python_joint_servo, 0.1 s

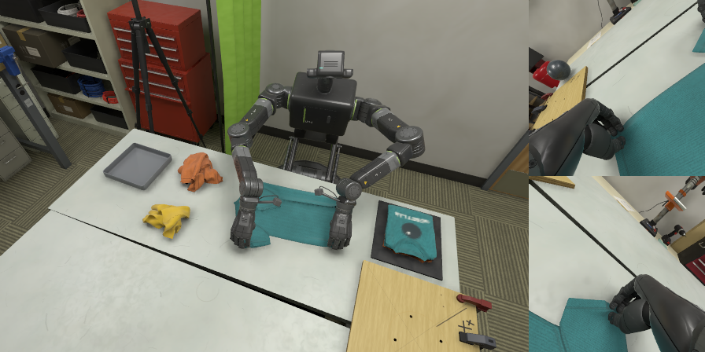R joints 103 17 -79 47 -119 62 -147, 797 -159 16, 1 0 -100, 100 0 1, 4, tips 15 37 125, 21 55 126, 4 57 125, -13 56 122, -28 58 109. L joints 125 27 -120 80 75 -50 63, 711 148 15, 0 0 -100, -100 0 0, 7, tips 15 -36 124, 21 -58 125, 4 -58 125, -12 -57 122, -28 -57 110. Torso joints 100. Base. Camera 1369 29 1026, -67 -15 -73, -25 97 2
right.servo_j([1.801, 0.301, -1.375, 0.813, -2.082, 1.076, -2.563])
right.gripper.move(0.004)
right.move_thumb(0.015, 0.037, 0.125)
right.move_index(0.021, 0.055, 0.126)
right.move_middle(0.004, 0.057, 0.125)
right.move_ring(-0.013, 0.056, 0.122)
right.move_little(-0.028, 0.058, 0.109)
left.servo_j([2.185, 0.470, -2.089, 1.390, 1.313, -0.875, 1.101])
left.gripper.move(0.007)
left.move_thumb(0.015, -0.036, 0.124)
left.move_index(0.021, -0.058, 0.125)
left.move_middle(0.004, -0.058, 0.125)
left.move_ring(-0.012, -0.057, 0.122)
left.move_little(-0.028, -0.057, 0.110)
torso.move(0.100)
base.move(0.000, 0.000, 0.000)

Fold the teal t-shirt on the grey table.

right.servo_j([1.797, 0.314, -1.379, 0.839, -2.086, 1.081, -2.550])
right.gripper.move(0.000)
right.move_thumb(0.015, 0.042, 0.125)
right.move_index(0.021, 0.049, 0.125)
right.move_middle(0.004, 0.052, 0.125)
right.move_ring(-0.013, 0.050, 0.122)
right.move_little(-0.028, 0.053, 0.109)
left.servo_j([2.187, 0.476, -2.091, 1.404, 1.306, -0.877, 1.111])
left.gripper.move(0.001)
left.move_thumb(0.015, -0.039, 0.124)
left.move_index(0.021, -0.054, 0.125)
left.move_middle(0.004, -0.054, 0.125)
left.move_ring(-0.012, -0.052, 0.122)
left.move_little(-0.028, -0.051, 0.110)
